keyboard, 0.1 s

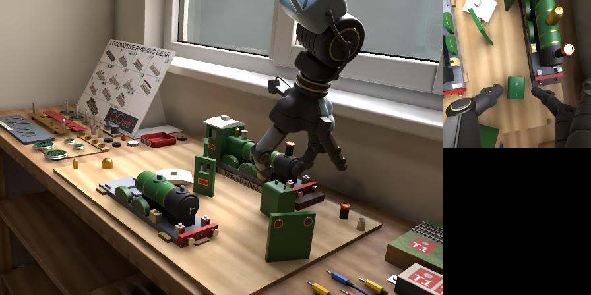R 139 288 787, -13 95 28, 87 -3 50, 57, tips 0 -41 176, 30 124 157, 0 39 178, -30 125 157. Camera 397, 2 30 95, 100 -7 0

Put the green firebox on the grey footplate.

> f7
